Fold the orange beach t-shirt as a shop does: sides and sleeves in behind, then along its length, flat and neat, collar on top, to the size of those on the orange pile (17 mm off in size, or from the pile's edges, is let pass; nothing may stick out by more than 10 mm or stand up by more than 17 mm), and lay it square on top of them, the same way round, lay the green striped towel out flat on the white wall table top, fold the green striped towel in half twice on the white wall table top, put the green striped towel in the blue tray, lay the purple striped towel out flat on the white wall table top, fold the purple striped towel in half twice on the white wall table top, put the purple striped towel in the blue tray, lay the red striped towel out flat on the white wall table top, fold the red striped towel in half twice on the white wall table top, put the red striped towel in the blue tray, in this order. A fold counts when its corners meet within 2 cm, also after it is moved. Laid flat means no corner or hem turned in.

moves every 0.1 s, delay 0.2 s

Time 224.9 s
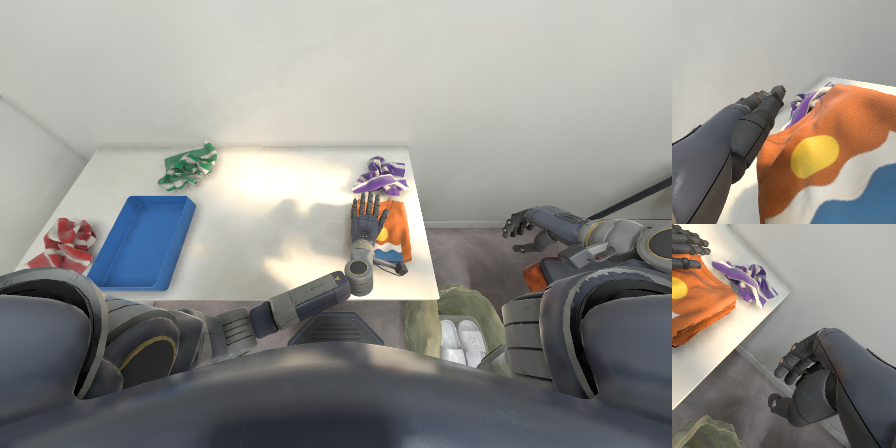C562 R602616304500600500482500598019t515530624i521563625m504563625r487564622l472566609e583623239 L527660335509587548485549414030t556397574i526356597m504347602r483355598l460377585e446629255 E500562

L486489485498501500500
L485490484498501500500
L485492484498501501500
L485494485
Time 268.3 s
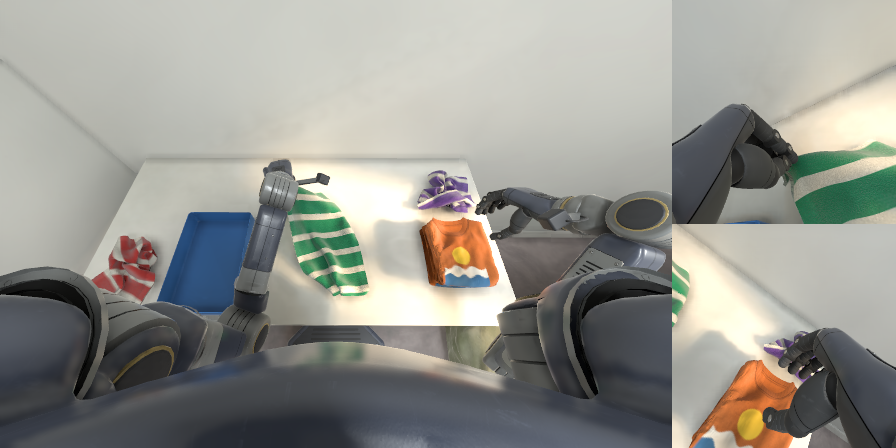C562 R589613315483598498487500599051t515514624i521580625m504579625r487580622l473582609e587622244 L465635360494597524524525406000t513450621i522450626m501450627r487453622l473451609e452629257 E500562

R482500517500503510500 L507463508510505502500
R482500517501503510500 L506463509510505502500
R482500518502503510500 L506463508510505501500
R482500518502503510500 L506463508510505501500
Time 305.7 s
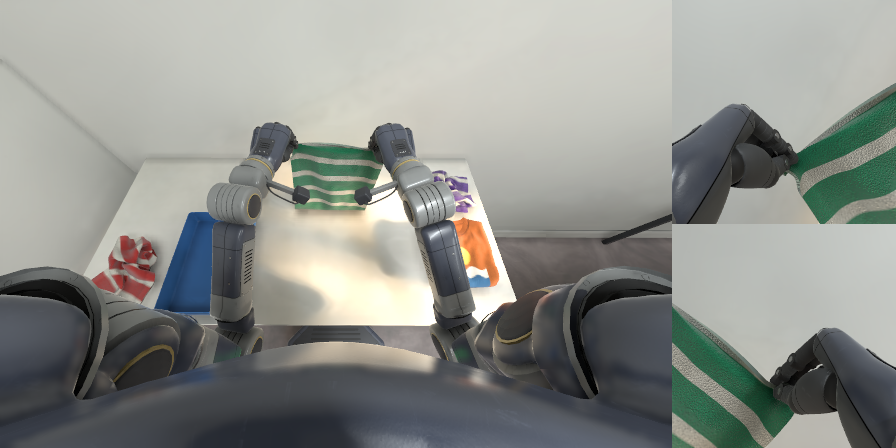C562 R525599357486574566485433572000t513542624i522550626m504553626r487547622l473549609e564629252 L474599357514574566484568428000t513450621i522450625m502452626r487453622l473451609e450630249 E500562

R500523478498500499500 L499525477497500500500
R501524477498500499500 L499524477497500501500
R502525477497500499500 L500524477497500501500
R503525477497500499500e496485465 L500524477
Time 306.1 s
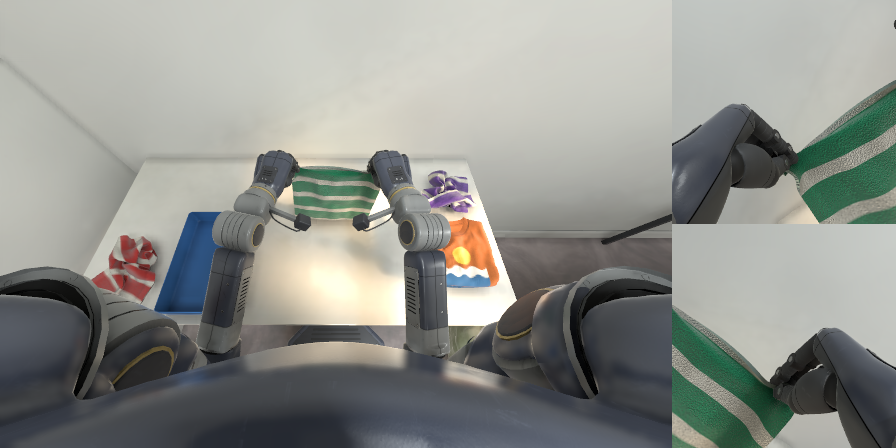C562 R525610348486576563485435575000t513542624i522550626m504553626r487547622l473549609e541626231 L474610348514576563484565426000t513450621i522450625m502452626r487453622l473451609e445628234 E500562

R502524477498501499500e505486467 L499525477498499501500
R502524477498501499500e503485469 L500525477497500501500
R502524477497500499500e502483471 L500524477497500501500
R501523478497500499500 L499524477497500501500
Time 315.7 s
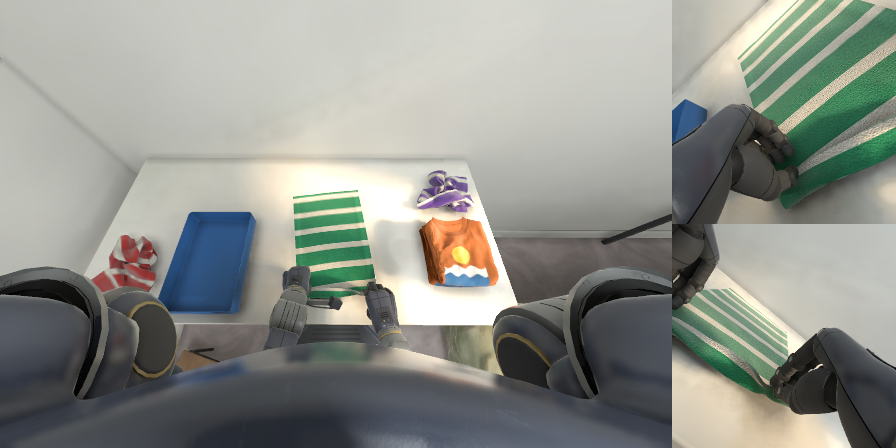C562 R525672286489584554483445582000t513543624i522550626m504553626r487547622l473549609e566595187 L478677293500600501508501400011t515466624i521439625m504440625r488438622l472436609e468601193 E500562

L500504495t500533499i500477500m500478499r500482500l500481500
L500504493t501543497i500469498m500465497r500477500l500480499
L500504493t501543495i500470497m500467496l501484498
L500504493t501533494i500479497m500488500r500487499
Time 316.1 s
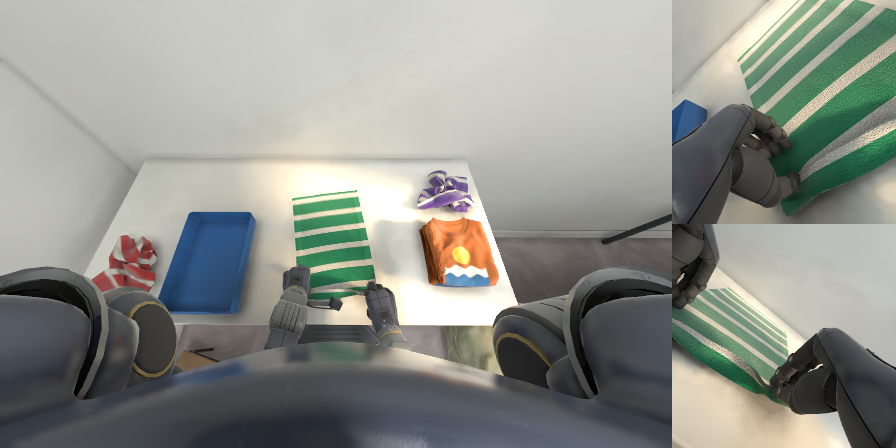C562 R525672286489584554483445582000t513543624i522550626m504553626r487547622l473549609e566595187 L478677292500600501508501400037t515477624i521425626m504424625r488425622l472423610e469601193 E500562

L500503494501500500500t501518495i500498500m500504502
L500501495t499493503i500510503m500507503r500501500
L500501494t499468507i500518503m500508502r500503500
L500502494t500452505i500522502m500510501e498496496
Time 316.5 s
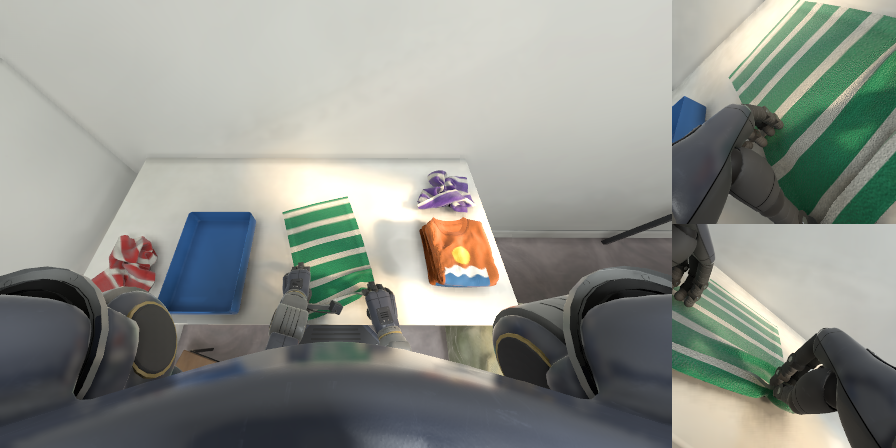C562 R525672286489584554483445582000t513543624i522550626m504553626r487547622l473549609e566595187 L478678290500600501508501400096t516520619i521397623m504399624r488406621l473408608e469599192 E500562

L499502495t502450499i499522500m500511500e495498497
L499504496501500500500t502461496m500508500r500502500l500502501e495498497
L499505497t502478494i500510497m500510499r500509500l500509501e496498497
L499504497t501492497i500511498m500515499r500517500l500517501
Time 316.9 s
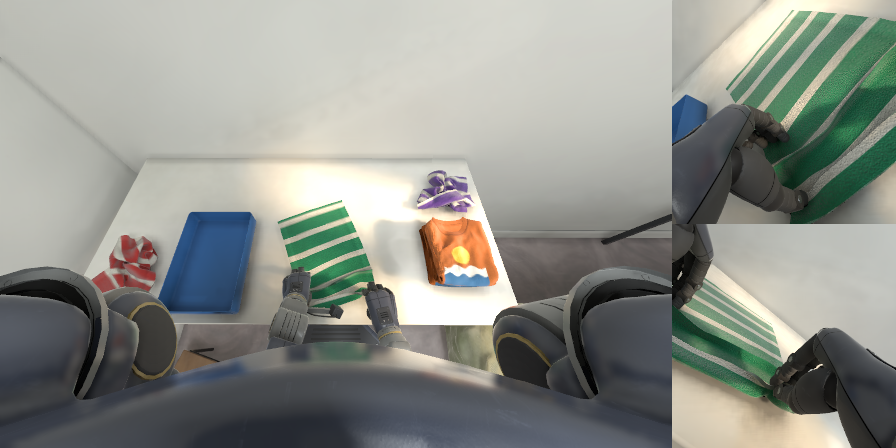C561 R525672286489584554483445582000t513543624i522550626m504553626r487547622l473549609e566595187 L478677288500600500508500400054t514485626i521421626m504410625r488409621l473407608e468597191 E500562

L500503496501500500500t500503501i501507499m500512500r500518500l500517500
L500502495t499507502i500503500m500506500r500513500l499511500
L500503494501500501500t499508502m500503500r500509500l500508500
L500503494t499508502
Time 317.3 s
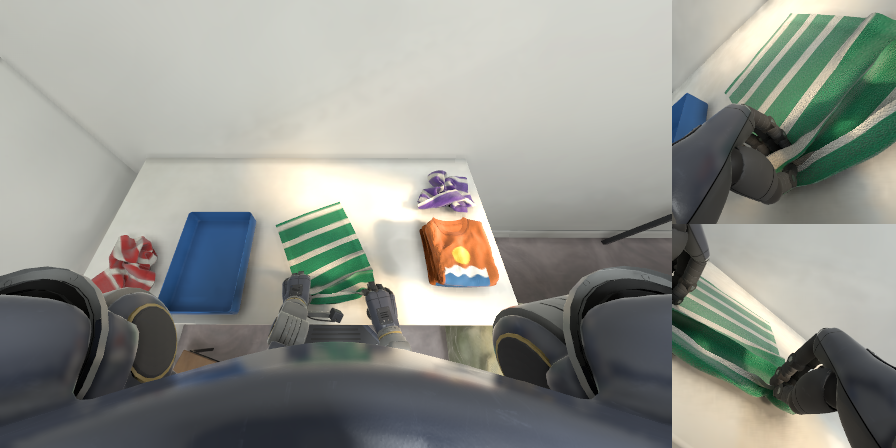C562 R525672286489584554483445582000t513543624i522550626m504553626r487547622l473549609e566595187 L478677286500600502508502400019t516464621i521433624m504425624r488425622l473424609e467596189 E500562

L500503494500500500500t499509503i500499501
Lm500500501
L499503497m500500501r500501500l500501500
Li500501500m500501500r500502500l500502500
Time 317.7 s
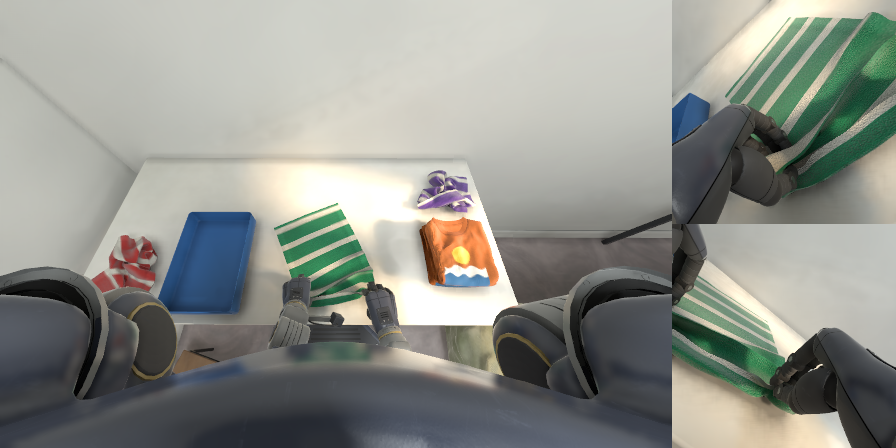C562 R525672286489584554483445582000t513543624i522550626m504553626r487547622l473549609e566595187 L478677285500600504508504400021t515466622i520433625m504427624r488434622l473432609e469593188 E500562

Lm500502500
hold
Ll500501500
L499502498
L500499498t500508502i500499500r500498500l500498500
L500493498t500509502i500497500r500495500l500494500
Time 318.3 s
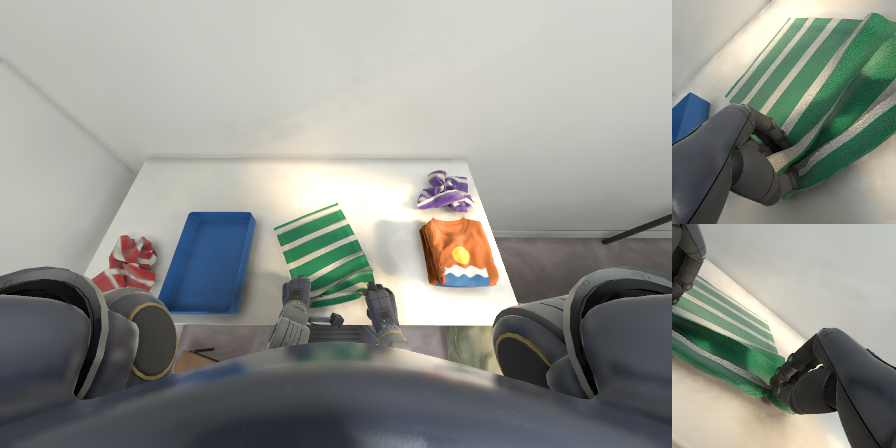C562 R525672286489584554483445582000t513543624i522550626m504553626r487547622l473549609e566595187 L478677285500600504509504400022t515468622i521433625m504429625r488436622l473434609e469593187 E500562

L500487499501500500500i500496500r500493500l500493500
R500499500 L500482500502500500500
R500498501 L499478501502501500500
R500495502499500500500 L497477502503502500500
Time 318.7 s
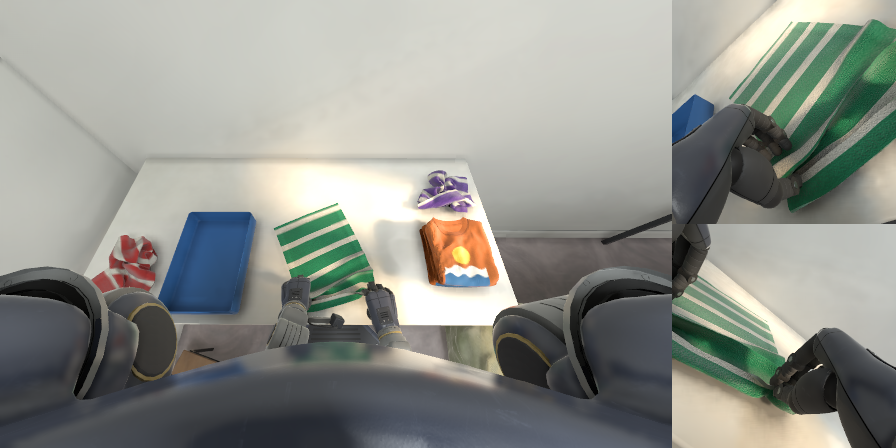C562 R525672286489584554483445582000t513543624i522550626m504553626r487547622l473549609e566595187 L479673284500600504508504400032t515476624i521430625m504429625r488430622l473428609e469591186 E500562

R501490504498500499500 L493477503504503500500
R501485506497500499500 L490478503505505500500
R501482509496500499500 L488480503506506500500
R501481510496500499500 L488483503505506500500
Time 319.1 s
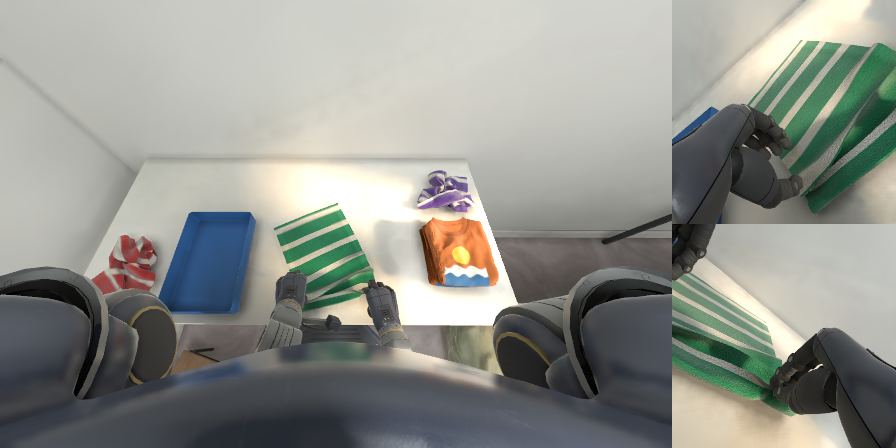C562 R525669287489585552483447583000t513543624i522550626m504553626r487547622l473549609e566593186 L476663285500600509505509401032t515477624i521429625m504429625r488428622l473427609e465587183 E500562

R502480511496500499500 L489486504503505500500
R502480511497500500500 L490489505503505501500
R502481511497500500500 L491492504502504501500
R501483511497500500500 L493494504501503500500
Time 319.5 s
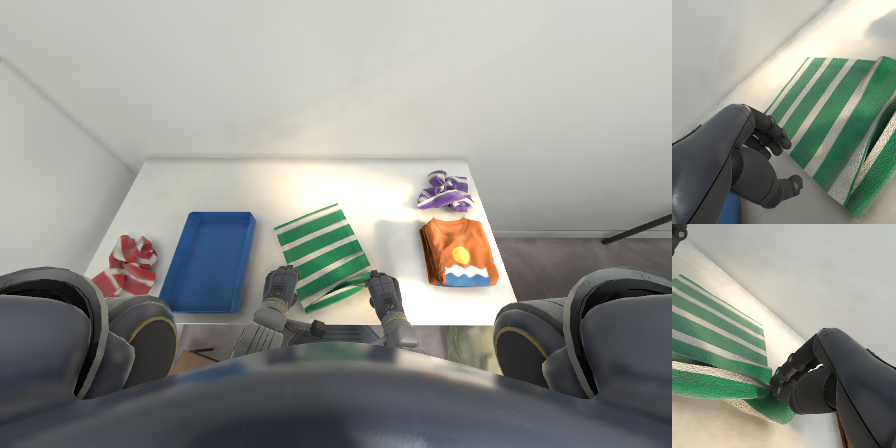C562 R526660291490588547482452586000t513543624i522550626m504553626r487547622l473549609e561590183 L472656287501599516496516401032t515477624i521429625m504429625r488428622l473427609e453587181 E500562

R501487509498500499500 L495496504501503500500
R501491506499500499500 L496498503500502500500
R500496503499500500500
R500499501
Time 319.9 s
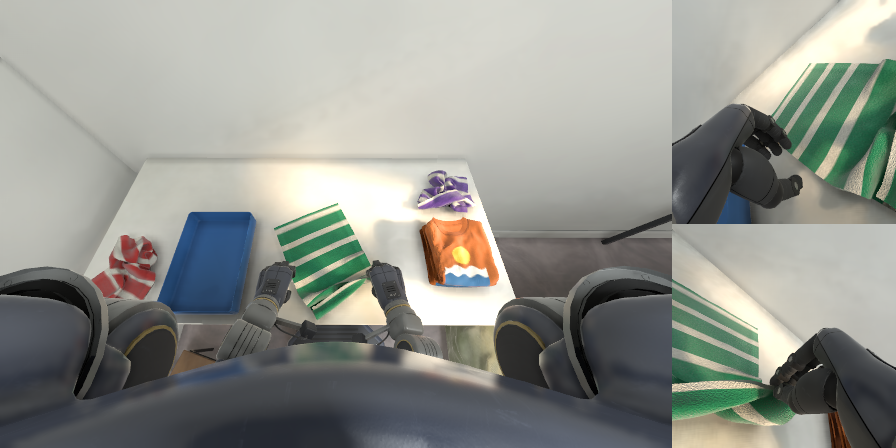C562 R526654295491590544482456588000t513543624i522550626m504553626r487547622l473549609e555588182 L469653288501598518491518402032t515477624i521429625m504429625r488428622l473427609e444588182 E500562

hold
hold
R500500500
hold
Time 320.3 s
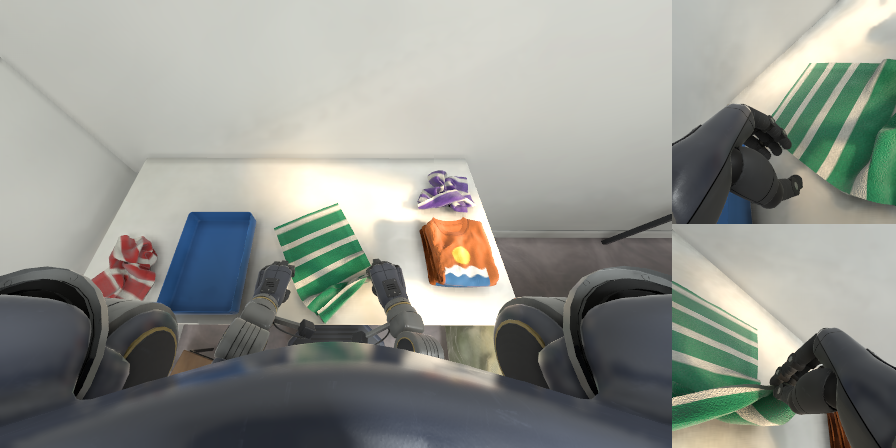C562 R526653295491590543482456588000t513543624i522550626m504553626r487547622l473549609e554588182 L469653288501598517491517402032t515477624i521429625m504429625r488428622l473427609e442589182 E500562

R499501501
hold
R500500501
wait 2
R500506498
R500512496t506531484i497484492m501490495r500503500l499503500
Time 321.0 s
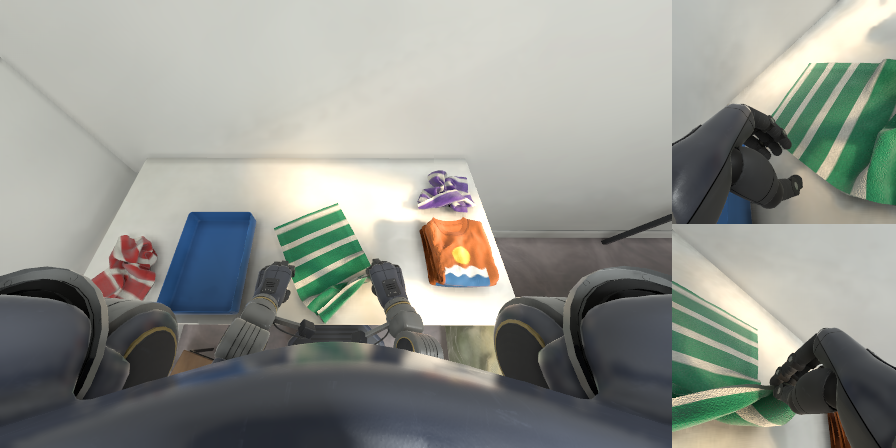C562 R526653295491590543482456588000t513543624i522550626m504553626r487547622l473549609e553589182 L469653288501598517491517402032t515477624i521429625m504429625r488428622l473427609e442589182 E500562

R500513495t504510495i499498498m501501498r500508500l499509501
R500511495t502490499i499512500m500511499r500517500l499515501
R500508496t502484500i499517501m500512499r500513500l500516500
R500504497t503482501i498515499m500510500r501509500l501509499
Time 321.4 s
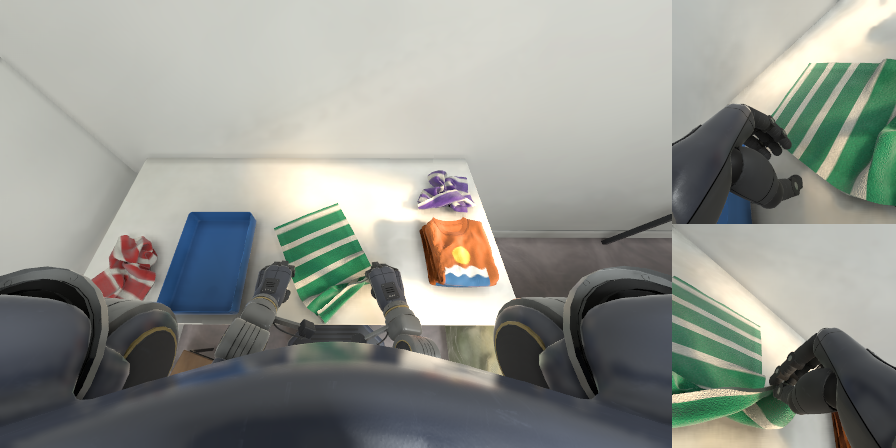C562 R526657294491590543482456588000t513543624i523551626m504555626r487550622l472552610e555589182 L469653288501598517491517402032t515477624i521429625m504429625r488428622l473427609e442589182 E500562

R500499499t501491501i499507499m500504500r500505500l501506499
R500497500i499500499
Rt500501500r500502500
R500499500
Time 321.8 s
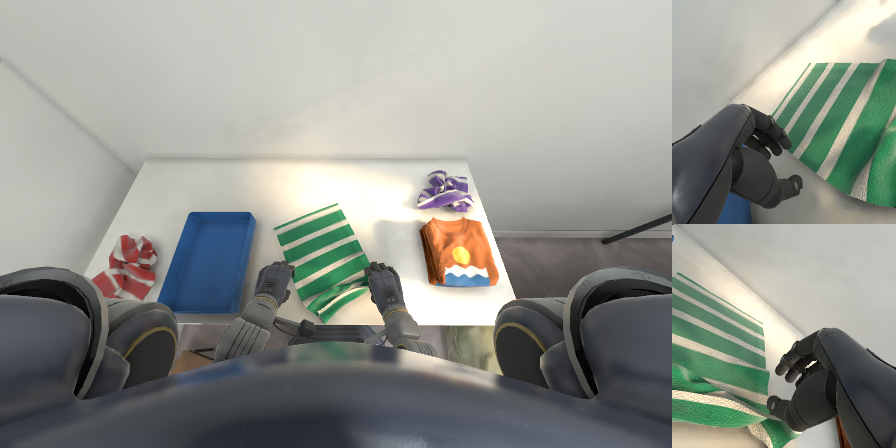C562 R526659292491590543482456588027t515526624i521568625m504567625r488565622l472567609e557589182 L469653288501598517491517402032t515477624i521429625m504429625r488428622l473427609e442589182 E500562

hold
hold
hold
hold
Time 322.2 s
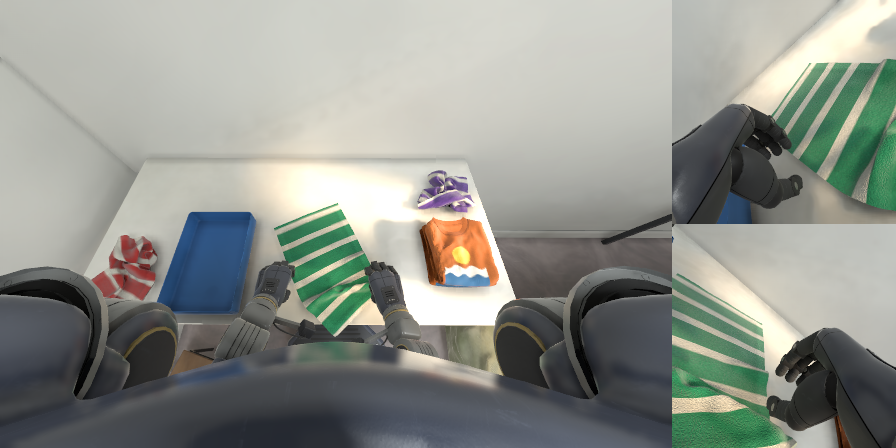C562 R526658292491590543482456588025t516527624i520566625m504567625r488567622l472569609e556589182 L469653288501598517491517402032t515477624i521429625m504429625r488428622l473427609e442589182 E500562

hold
hold
hold
hold
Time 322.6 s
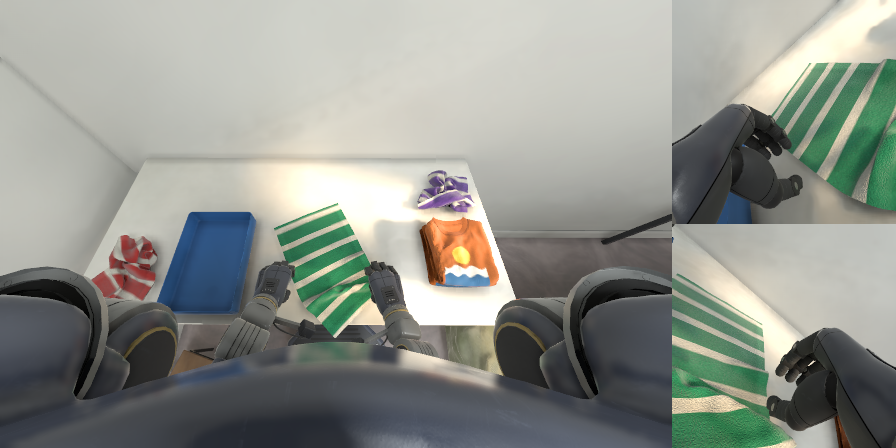C562 R526658292491590543482456588025t516527624i520566625m504567625r488567622l472569609e556589182 L469653288501598517491517402032t515477624i521429625m504429625r488428622l473427609e442589182 E500562

Re496499500
hold
Re494499499
hold
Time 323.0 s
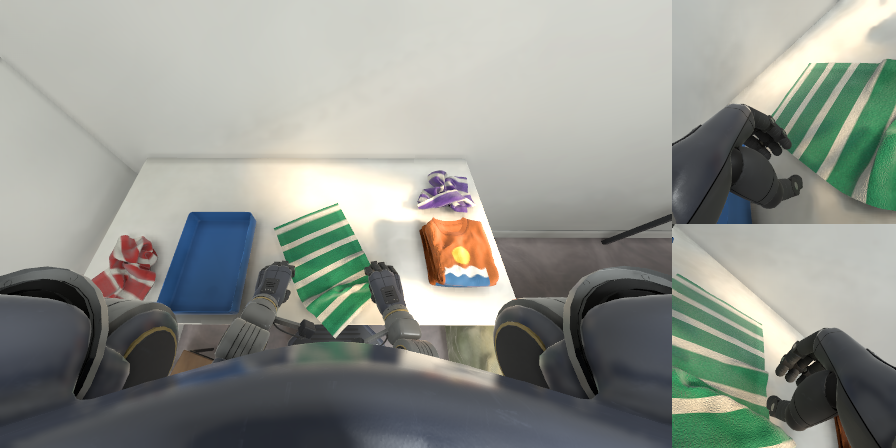C562 R526659292491590543482456588025t516527624i520566625m504567625r488567622l472569609e556589182 L469654288501598517491517402032t515477624i521429625m504429625r488428622l473427609e442589182 E500562

Re494499499
R500497501r500498500l500498500 L500499502t500494500i500504500m500505500r500505500l500505500
R499491504498499500500t500510498i500496499m500497499 L498496506500499500500
R498482507496498500500t499502500i501498500m500497500l500498500 L495493512499497500500i500504500m500505500r500505500l500505500
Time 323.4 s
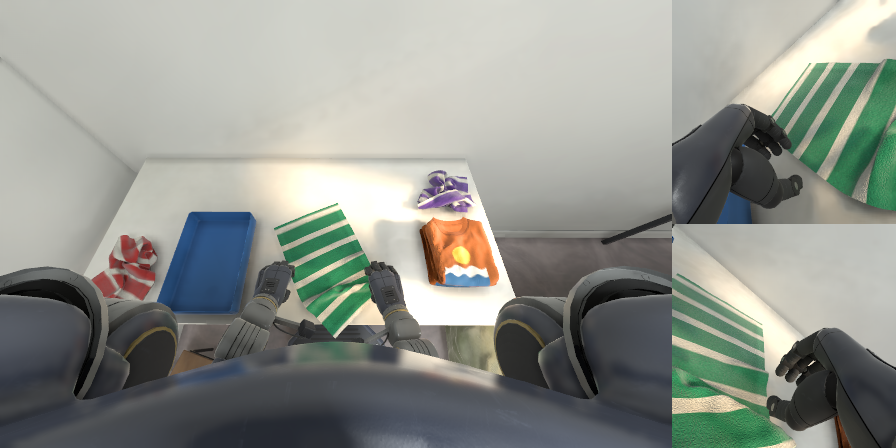C562 R526658292491590543482456588025t516527624i520566625m504567625r488567622l472569609e553588182 L469653288501599517491517402032t515477624i521429625m504429625r488429622l473427609e442589182 E500562

R497474511494497499500t501511497i500495499m500497499e503503502 L493491518499495500500i500501500m500501500r500503500
R496471515493496498500t500496501i500503501m500501501e505512506 L492491522498494500500t500490497i500505499m500502499
R495475519493496498500t500502500i500499500m500499500e504525514 L491492525498493500500t499500500i501500500m500501500
R494482522493496498500t499494502i500503501m500501501e502536523 L490494527498493500500t500493498i500504499m500503499
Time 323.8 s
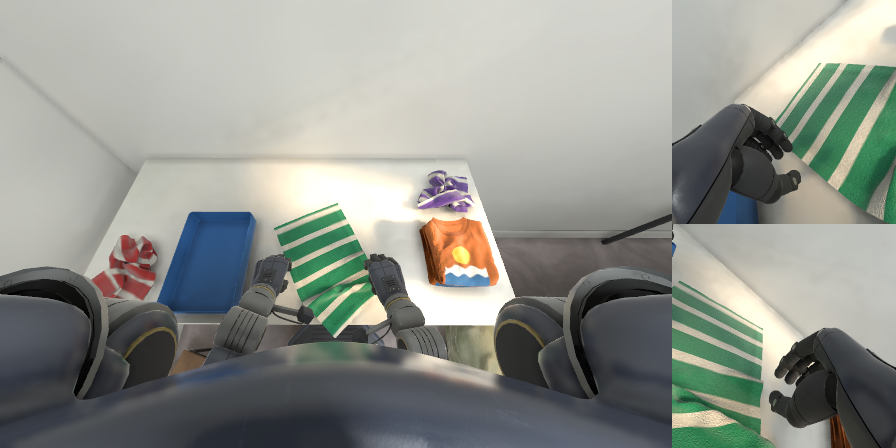C562 R525650296491593536478462590013t516535622i521562624m504564624r488565622l472567609e554589182 L466650294501599516496516401021t515471624i521434625m504434625r488435622l472433609e442594185 E500562

R492491526493495498500i500500501e500544533 L490498526498493500500t500505501i500499500m500500501
R490499530493495498500e498548542 L490501525497494500500t500504501i500500501
R488503533494495498500t500499500 L490502524497494500500
R487504535495495498500 L490503523498494500500
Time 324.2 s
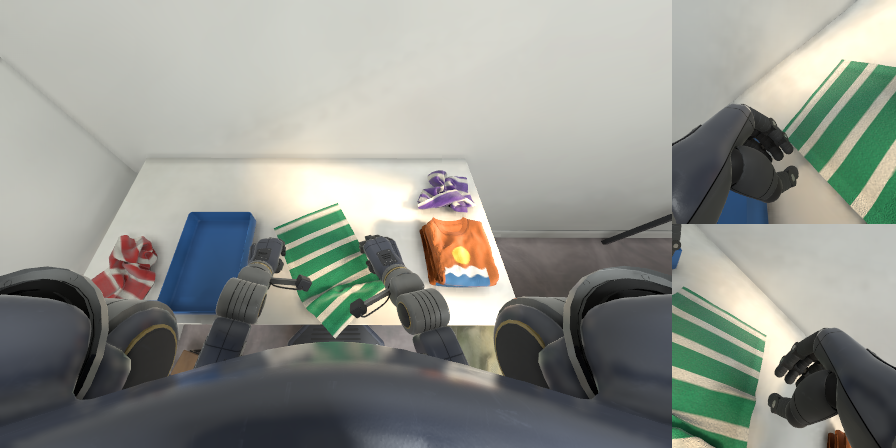C562 R522643305492596526471473592020t515530624i521565626m504565625r488565622l472567609e554603192 L462649305500599513507513401016t515467623i521436625m504436625r488435622l472433609e445608196 E500562

R486504538495495498500 L491504522498494500500
R486504539495495498500 L491505521498494500500
R485504539495495499500 L492505521498495500500
R486505539496495499500 L492505521498496500500
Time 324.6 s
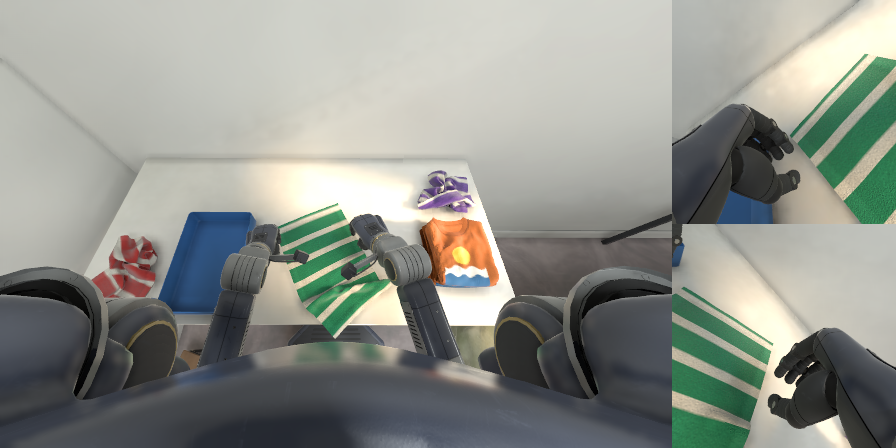C562 R516645321493598517464481591020t515529624i521564626m504565625r488565622l472567609e554622215 L458650315499600509516509402020t515471624i521435626m504435626r488435622l472433609e448618208 E500562

R487505538497495498500 L493505521498496500500
R487506535497496498500 L494506520499496500500
R487508533497496498500 L494507520499496499500
R488510531497496499500 L495509519498496499500
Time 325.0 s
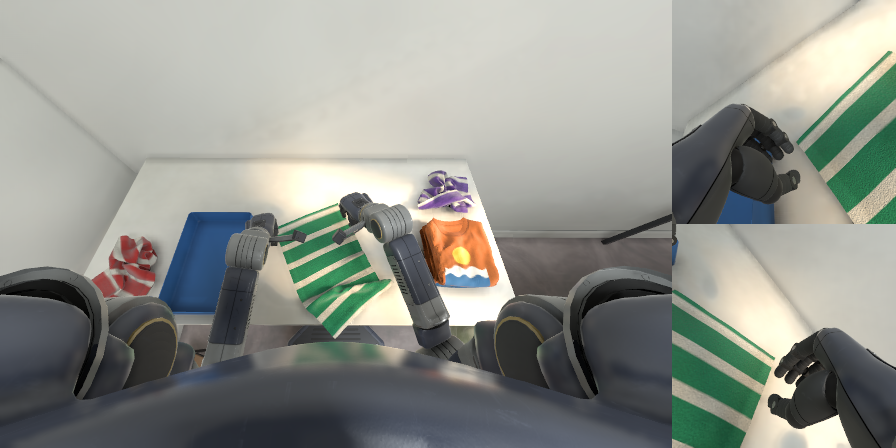C562 R510648337495599510456489589020t515529624i521564626m504565625r488565622l472567609e556629242 L455653324498600505522506403020t515471624i521435626m504435626r488435622l472433609e449624220 E500562

R489514530497496499500 L495511519498497500500
R490517530498497498500 L495512520499497500500
R490520529498497498500 L496514519499497500500
R490521528498497499500 L497516518499497500500
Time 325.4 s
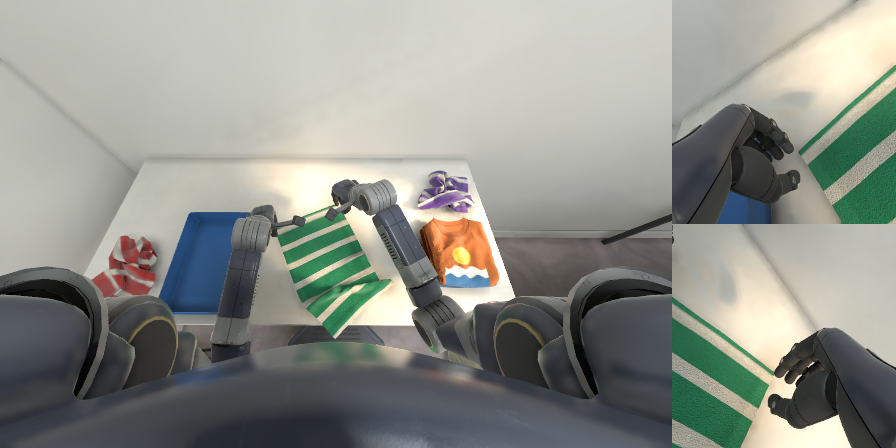C562 R505654351497600504451495587020t515529624i521564626m504565625r488565622l472567609e557628261 L452658333499600502527502404020t515471624i521435626m504435626r488435622l472433609e449628230 E500562

R492521525498497499500 L497515517
R493519521 L497513514499498499500
R495515516500499500500 L498510510
R496510510500499500500 L500507507
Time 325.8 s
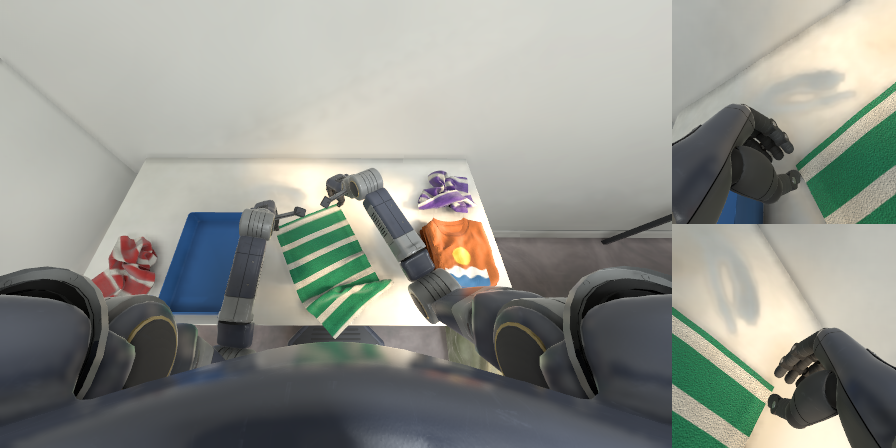C562 R501663363500600500447500585020t515529624i521564626m504565625r488565622l472567609e556625274 L451664341499600501531501405020t515471624i521435626m504435626r488435622l472433609e449629238 E500562

R499505504
L501500500
L500499499
hold
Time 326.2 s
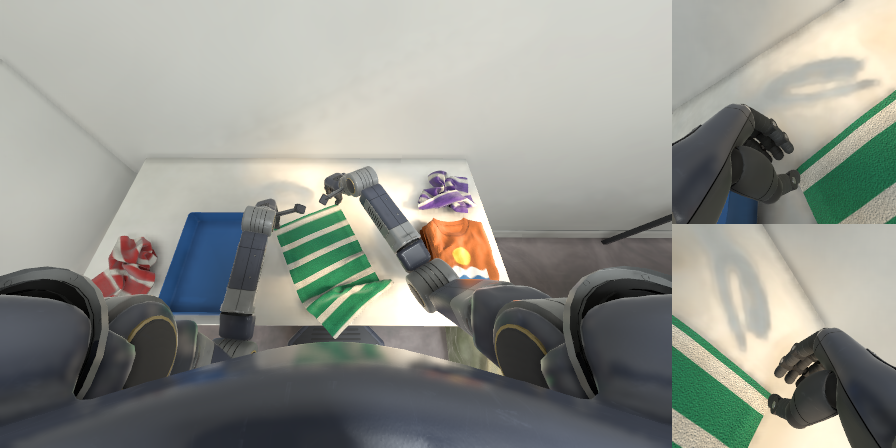C562 R499667367500600500446500584020t515529624i521564626m504565625r488565622l472567609e555623279 L450667344500600500532500405020t515471624i521435626m504435626r488435622l472433609e448629242 E500562

hold
hold
R500498499 L501499499
R501498498 L501499498
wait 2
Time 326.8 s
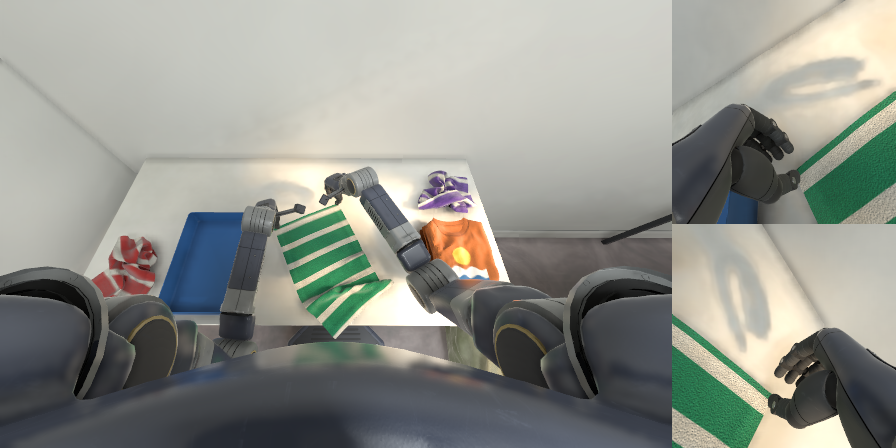C562 R500667367500600500446500584020t515529624i521564626m504565625r488565622l472567609e555623279 L450667344500600500532500405020t515471624i521435626m504435626r488435622l472433609e448629242 E500562

hold
R500503499 L500503499
R500507499 L500507499
R500511499500501500500 L500511499500499500500
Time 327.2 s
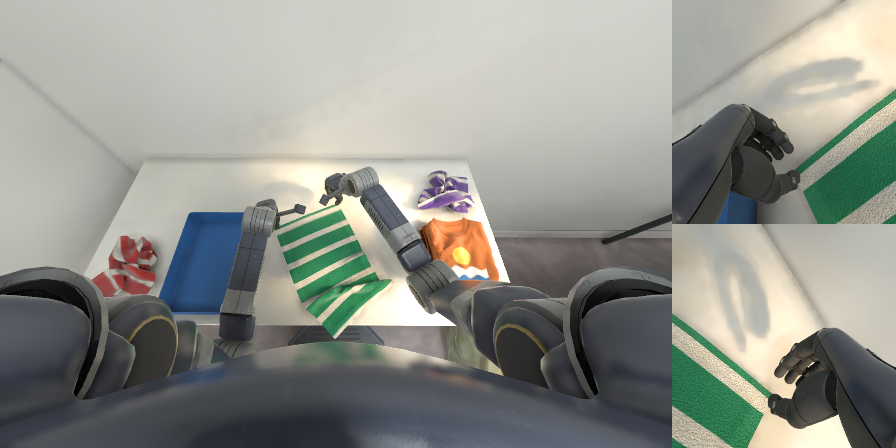C562 R500667367500600500446500584020t515529624i521564626m504565625r488565622l472567609e555623279 L450667344500600500532500405020t515471624i521435626m504435626r488435622l472433609e448629241 E500562

R501515498 L501514499
R501516498500502500500 L501516499
R501515498 L501516498500499500500
R500512498500501500500 L500512499
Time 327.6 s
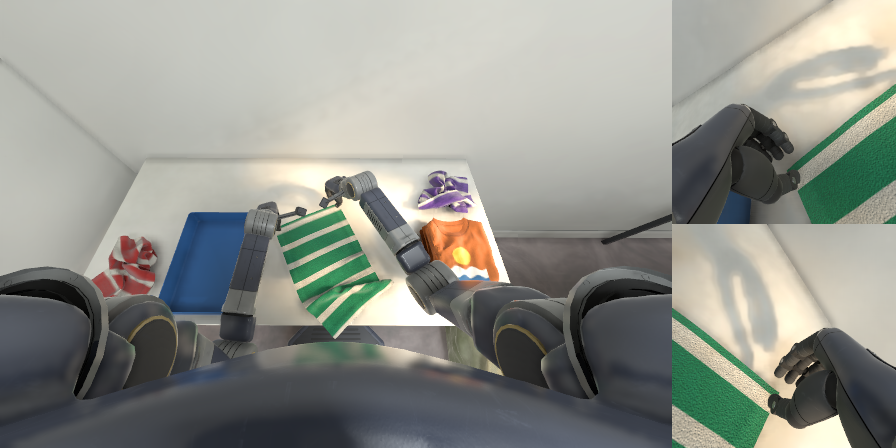C562 R500672367500600500447500585020t515529624i521564626m504565625r488565622l472567609e554623278 L451672344500600500533500405020t515471624i521435626m504435626r488435622l472433609e449629241 E500562

R500509498500501500500 L501509499
R501504499
R501502499
hold
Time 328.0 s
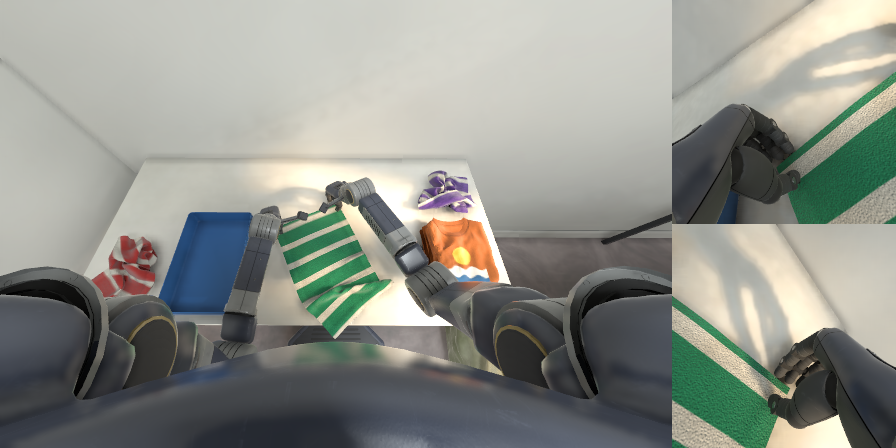C562 R500677367500600500449500586021t515529624i521564626m504565625r488565622l472567609e554623278 L451677344500600500533500406020t515471624i521435626m504435626r488435622l472433609e449629241 E500562

hold
R501502498t500504501i500494500m500495500r500495500l500495500 L500502498t500496500i500506499m500506499r500505500l500505500
R502502496 L501502497
R502502495t500505500i500493500m500494500r500495500l500495500 L501501496t500496500i500505500m500506500r500505500l500505500
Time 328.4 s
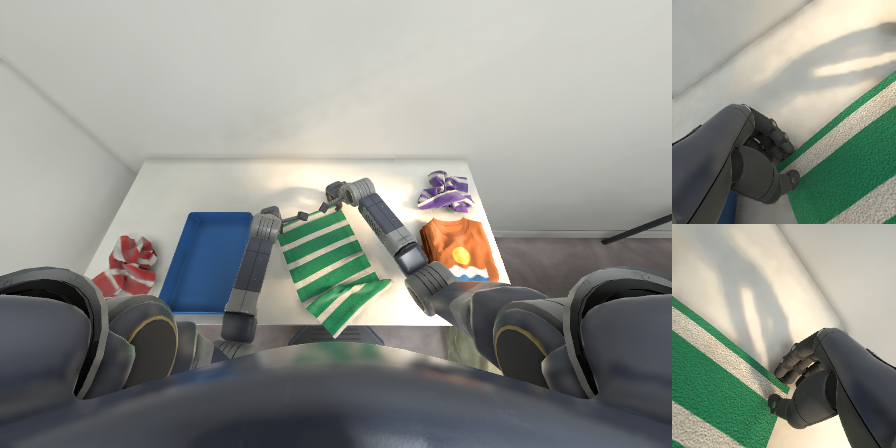C562 R500677367500600500449500586020t515529624i521564626m504565626r488564622l472567609e554623278 L451677344500600500533500406019t515470624i521436626m504436626r488435622l472433609e448629241 E500562

R502503496t500506500i500493500m500494500r500495500l500495500 L501502496t501495500i500504500m500505500r500505500l500505500
Rt500505500i500493500m500494500r500495500l500495500 L501502497i500504500m500505500r500505500l500505500
Rt500506500i500492499m500494500r500495500l500494500 Lt500496500i500505500m500507499r500505500l500505500
R501503498t500507499i500491497m500494499r500495500l500494500 Lt500496500i500505500m500506499r500505500l500505500
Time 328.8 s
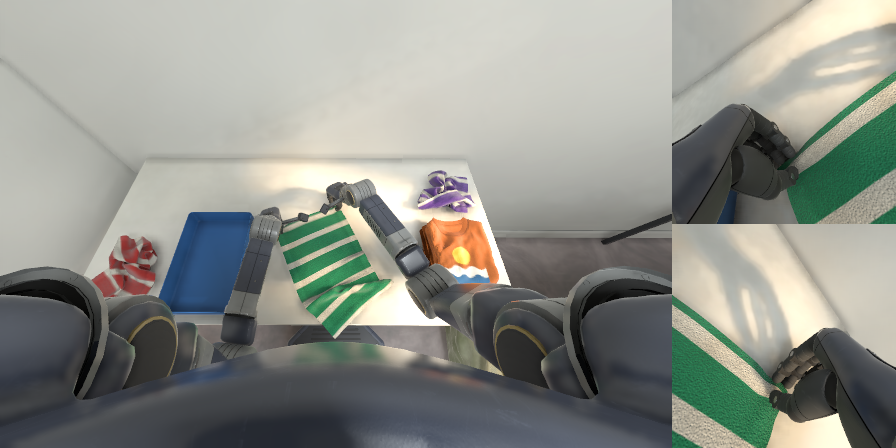C562 R500677366500600500449500586007t515535625i521556627m504557626r488557622l472559609e554624277 L451677343500600500533500406008t515465624i521443625m504442626r488443622l472441609e448629240 E500562

Rt500503499i500493498m500493499r500495500l500494500 Lt500495500i500505500m500506500r500505500l500506500
Rm500494499r500494500l501494500 Lt500494500i500506500m500506500r500506500l501506500
Rt501511497i500498499m501499499 Lt500499499i500506498m500506499r500505500
Rt503525490i499490495m501497497 Lt501489497i499506498
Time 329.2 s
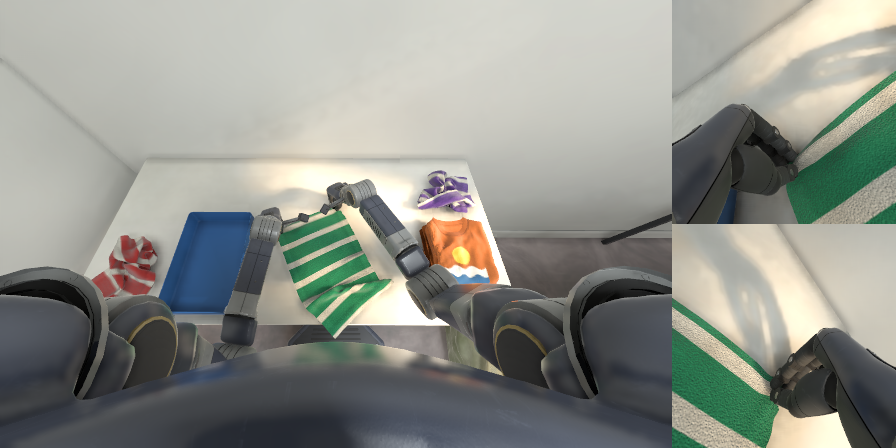C562 R501677366500600500449500586000t515537625i521548625m504550626r488551622l472552610e554624277 L451677343500600500533500406000t515463625i521447626m504448626r488449622l472448609e448629240 E500562

Rt505537482i498484492m501493495 Lt503473490i498513495m501508496l500501500
R500502499t506536480i497481490m500492495 Lt505460481i498518491m502510494
Rt506532482 Lt506458478i498521490m502511493
R500500499 L499501499
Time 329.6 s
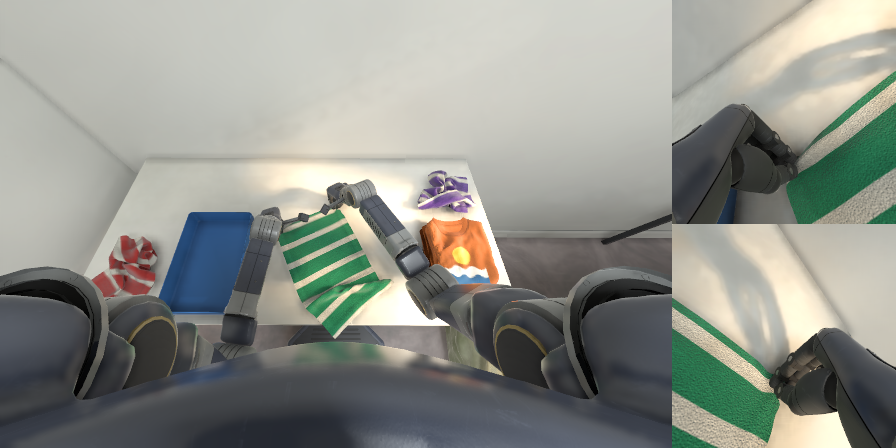C562 R501678366500600500449500586000t513546622i522549625m504549624r488548622l473549609e554624277 L451677343500600500533500406000t514462625i520450625m504451626r488453622l473451609e448629240 E500562

R501497499501500500500m503492496 L500497499501500501500
R501492499 L500492498t506469482i497520490m503509495
R501486498502500501500 L501486498502500501500
R500482498503500502500m501490495 L500482498503500501500m503510495
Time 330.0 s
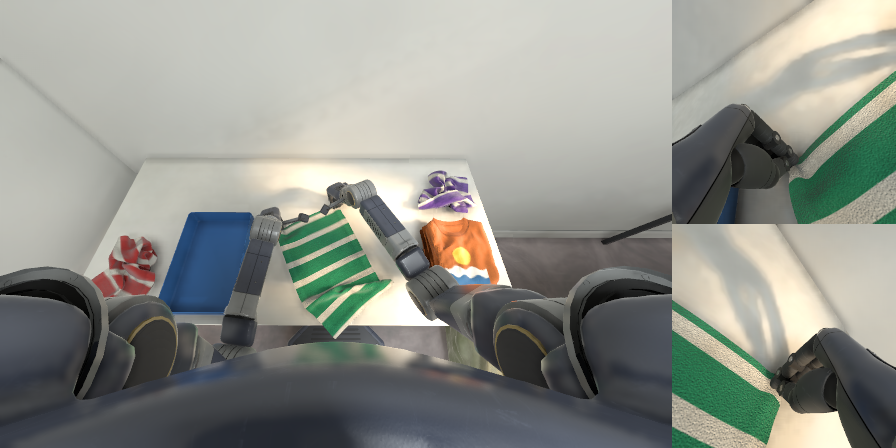C562 R501677365500600501449499586000t513548622i521549625m503550624r488547622l473549609e555624276 L451677342500600501533501406000t513451622i522453625m502453624r488453622l472451609e449629239 E500562

R500481498503500502500 L500481498503500501500
R501481499502500501500 L500482499503500501500
R501485499502500501500t505517492i499489495m502494497r500503500l500504500 L501486499502500501500
R500490499t505516492 L501490499502500500500t502506502i500497500m502497500r500496500l500496500
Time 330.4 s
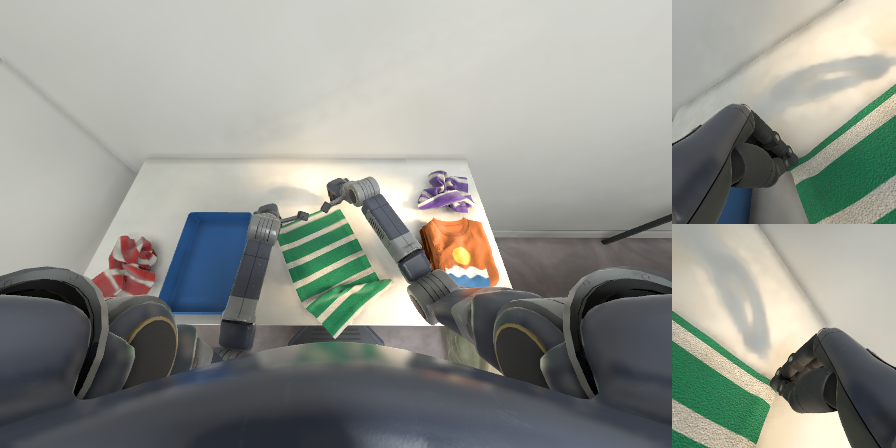C562 R501669365497600504449495586000t512549622i521548625m502550625r488547622l473549609e555625274 L451669342498600505533505406000t513451622i521453625m502453625r488453622l472451609e449629238 E500562

R500495499t505517492r500503500 L501494499501500500500
Rt503514493i497492496m501495498 Lt502503501i499500500
Rt502509496i497495498m500497499 Lt504479490i498515494m501506497
Rt501503498i497498499m500498499 L500500500t503485493i498513495m500504498
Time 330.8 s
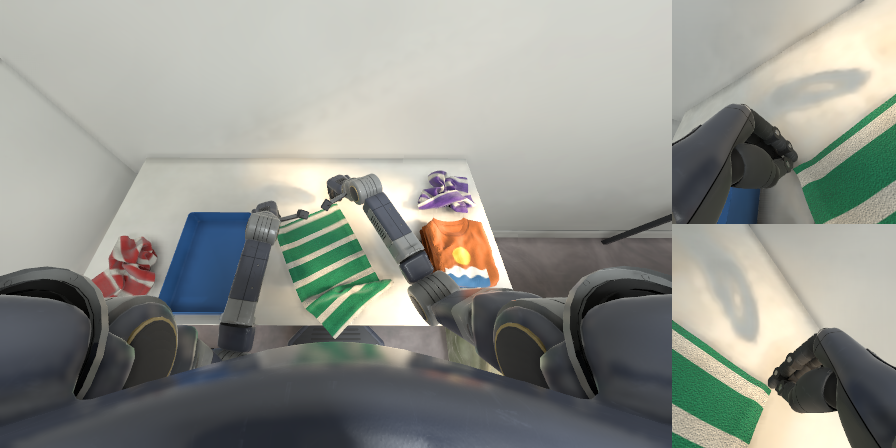C562 R501666365497600506449493586000t514549622i524547625m504550625r488551622l473553609e555625273 L451666342498600507533507406000t514453623i522448626m504450625r488450622l472448609e449629237 E500562

Rt500496500i498501500m499500500 Lt501497499i499505498m500501500
Ri499500500 Lt500505501i499500500m500499501
Lm500499501
Lm499499500
